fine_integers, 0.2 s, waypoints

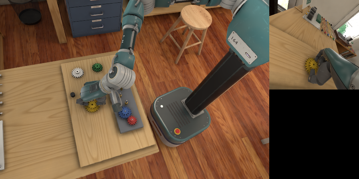R 673 -96 19, 0 0 -100, 92 -39 0, 18, tips 17 23 107, 17 69 108, 6 44 68, -10 40 60, -21 40 54. Base. Camera 761 212 771, -33 -35 -88, -87 47 14
67283,-9579,1875,26138,17376,-38,1763,1715,2349,10686,1696,6868,10806,638,4356,6755,-967,4032,6023,-2071,3990,5432,0,0,0

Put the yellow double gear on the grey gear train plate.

67291,-9647,1904,26140,17376,-41,295,1650,2731,10552,1758,6360,10661,638,4356,6455,-967,4132,5723,-2071,3990,5232,-2,-4,0
